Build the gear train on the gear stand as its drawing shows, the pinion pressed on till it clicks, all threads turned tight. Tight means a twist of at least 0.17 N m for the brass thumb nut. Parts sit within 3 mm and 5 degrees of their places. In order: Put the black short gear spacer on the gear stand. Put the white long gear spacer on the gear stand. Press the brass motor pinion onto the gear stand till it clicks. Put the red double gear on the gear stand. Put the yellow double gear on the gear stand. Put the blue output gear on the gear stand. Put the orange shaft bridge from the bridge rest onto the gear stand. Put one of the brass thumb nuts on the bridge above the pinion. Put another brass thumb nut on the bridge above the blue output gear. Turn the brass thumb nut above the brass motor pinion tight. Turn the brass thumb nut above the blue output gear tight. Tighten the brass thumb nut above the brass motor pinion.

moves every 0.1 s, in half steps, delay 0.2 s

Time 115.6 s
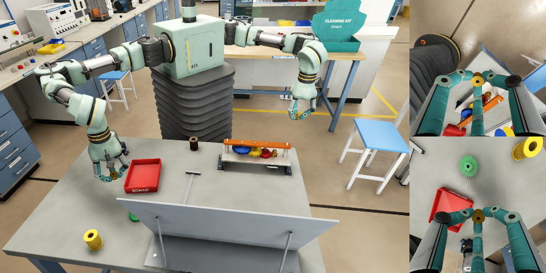C538 R425638382499600499400499496019t500484646i516509646m485509646e374576432 L588629447500600501591501458019t500517646i515491646m485491646e608582515

R603486550500456500500 L458502426500430500500e443488423
R602488548500456500500 L460502426500430500500
R603488550500456498500e562490450 L461502430500432500500e436492428
R601488551502456500500 L466502437498438500500e440494438
R603486550500456500500 L470500449498448498500
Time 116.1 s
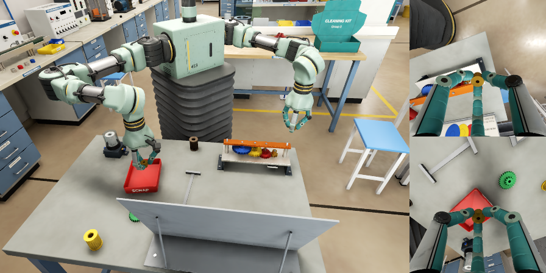C538 R448635393499600500408499462019t500484646i516509646m485509646e383576423 L579630429500600501599500512019t500517646i515491646m485491646e597582499

R603488550500456500500 L479500463498462498500
R603488550500456498500 L485498476498476500500
R601490551502456498500 L494496489498488500500
R601490551502456500500
R603490550500456500500
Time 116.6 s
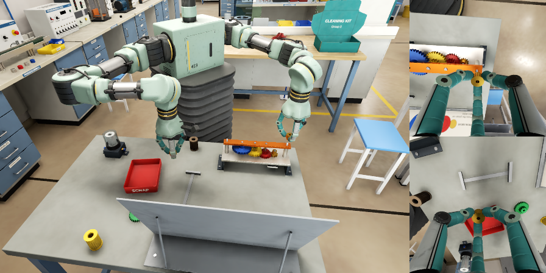C538 R472633404500600500426499432019t500484646i516509646m485509646e400573411 L574631419500600500590500544019t500517646i515491646m485491646e586581488

R603490550500456500500
R603490550500456498500
R600490549500456498500 L499498504
R600490549500456498500
R600490549500458500500
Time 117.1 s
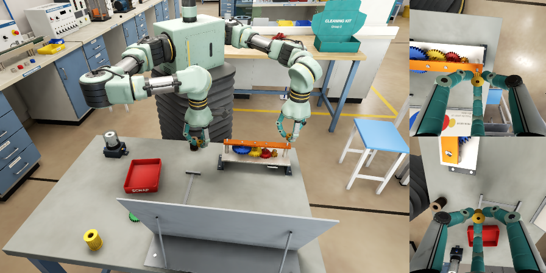C538 R495632415500600500454500411019t500484646i516509646m485509646e423572403 L574631418500600500589500545019t500517646i515491646m485491646e585581488

R589490545500462500500
R576492537500468500500
R554494527500476500500
R534494520500484498500
R517494513500492498500
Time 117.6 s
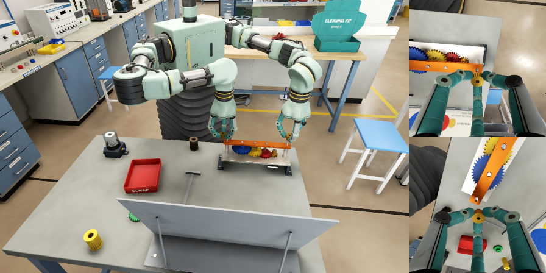C538 R515631424499600500483500402019t500484646i516509646m485509646e447569402 L574631418500600500589500545019t500517646i515491646m485491646e585581488

R507496507
hold
hold
hold
hold
hold
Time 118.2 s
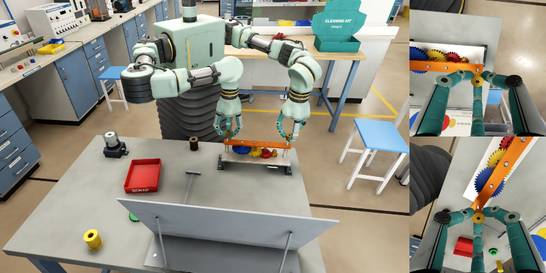C538 R519630426500600500488500401019t500484646i516509646m485509646e453569402 L574631418500600500589500545019t500517646i515491646m485491646e585581488

hold
R496498503
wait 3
R499502506 L499502504
R499508508500500502500 L499506504
R499512508 L499510504
R501510504 L501510504
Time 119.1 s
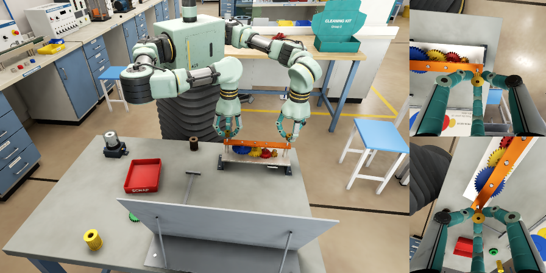C538 R518631426500600500488500401019t500484646i516509646m485509646e452569402 L574631418500600500589500545019t500517646i515491646m485491646e585581488

R500508502 L501510504
R500506502 L501508504
R499506504 L499506504
R499506504 L499504504
R498506502 L499504504
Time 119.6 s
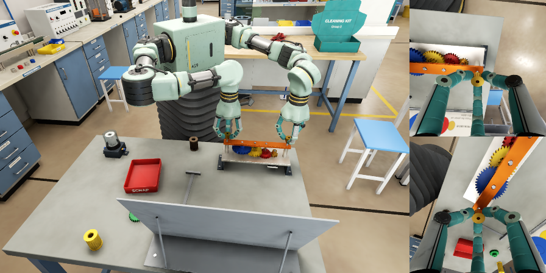C538 R518634426499600500488500401019t500484646i516509646m485509646e453571402 L574634418500600500589500545019t500517646i515491646m485491646e585583488

R500508502 L501506504
R500508502 L501508504
R501506504 L501506504
L499504504
R499500504500502500500
